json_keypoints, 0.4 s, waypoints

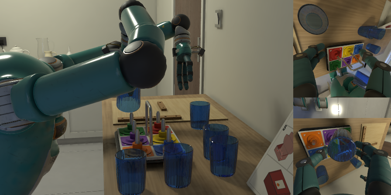R 377 18 232, -2 46 -89, -1 89 46, 63, tips 0 -42 145, 12 38 146, -12 38 146. L 600 194 194, 0 -46 -89, 2 -89 46, 87, tips 0 53 145, 12 -51 147, -12 -51 146. Base. Camera 296 -1071 436, 12 97 -22, 99 -12 -1
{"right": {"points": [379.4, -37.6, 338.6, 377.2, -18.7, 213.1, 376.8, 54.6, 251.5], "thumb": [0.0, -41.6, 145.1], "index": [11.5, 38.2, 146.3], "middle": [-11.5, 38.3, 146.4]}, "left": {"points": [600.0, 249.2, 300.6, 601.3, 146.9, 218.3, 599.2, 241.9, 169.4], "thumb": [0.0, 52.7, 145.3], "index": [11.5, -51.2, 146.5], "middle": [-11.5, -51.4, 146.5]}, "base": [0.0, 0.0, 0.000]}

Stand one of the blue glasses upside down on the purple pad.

{"right": {"points": [382.9, 36.9, 324.5, 382.2, 9.9, 202.6, 381.6, 78.5, 206.8], "thumb": [0.0, -15.7, 140.1], "index": [11.5, 17.7, 142.3], "middle": [-11.5, 17.8, 142.4]}, "left": {"points": [654.1, 245.6, 269.9, 655.9, 185.0, 153.1, 654.0, 292.6, 147.0], "thumb": [0.0, 53.8, 145.2], "index": [11.5, -52.3, 146.4], "middle": [-11.5, -52.0, 146.4]}, "base": [0.0, 0.1, 0.000]}
